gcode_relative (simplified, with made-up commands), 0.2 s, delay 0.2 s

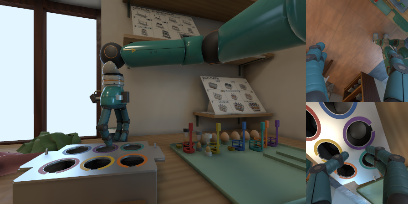R 499 -251 124, -1 -1 -100, 45 -89 1, 35, tips 0 -26 145, 12 25 146, -12 25 147. L 246 470 242, 0 0 -100, 0 -100 0, 126, tips 0 75 145, 12 -74 147, -12 -74 147. Base. Head -46 0. Camera 166 -65 229, 70 -72 0, -72 -70 0

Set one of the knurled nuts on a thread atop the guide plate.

T1 G91 G1 X0.9 Y-26.1 Z-0.1 A-0.1 B-0.3 C-18.9 S34.8
